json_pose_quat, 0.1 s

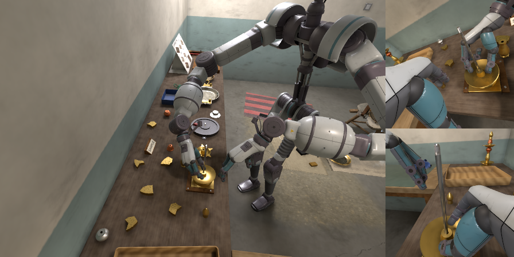R 709 190 62, -41 41 -82, 61 79 9, 23, tips 24 27 153, 23 87 155, 9 55 87. L 604 300 143, 0 0 -100, -100 0 0, 119, tips 22 14 152, 30 -130 154, 6 -130 154. Base. Camera 1062 763 839, -36 -70 -61, -90 43 4
{"right": {"position": [0.709, 0.190, 0.062], "rotation": [0.271, -0.295, -0.906, -0.138], "gripper": 0.023, "thumb": [0.024, 0.027, 0.153], "index": [0.023, 0.087, 0.155], "middle": [0.009, 0.055, 0.087]}, "left": {"position": [0.604, 0.300, 0.143], "rotation": [0.002, 0.707, -0.707, 0.000], "gripper": 0.119, "thumb": [0.022, 0.014, 0.152], "index": [0.030, -0.130, 0.154], "middle": [0.006, -0.130, 0.154]}, "base": [0.000, 0.000, 0.000]}

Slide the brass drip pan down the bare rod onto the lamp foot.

{"right": {"thumb": [0.021, 0.027, 0.153], "middle": [0.009, 0.055, 0.090]}, "left": {"position": [0.605, 0.300, 0.143]}}
